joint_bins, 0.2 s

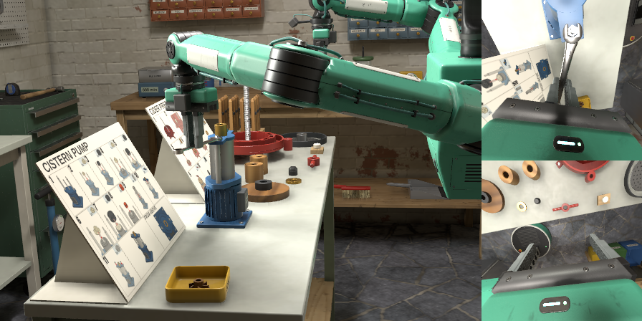R joints 6 115 9 100 -62 99 -167, 433 -546 320, 0 0 -100, 0 -100 0, 110. L joints 109 29 -98 78 -74 95 -61, 671 161 228, -2 0 -100, -94 34 2, 13. Torso joints 579. Base. Camera 291 1577 521, 19 -96 -23, -98 -18 -4

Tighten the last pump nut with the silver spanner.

130 128 127 129 128 129 128 255 129 132 128 132 128 128 130 1 128 128 128 128
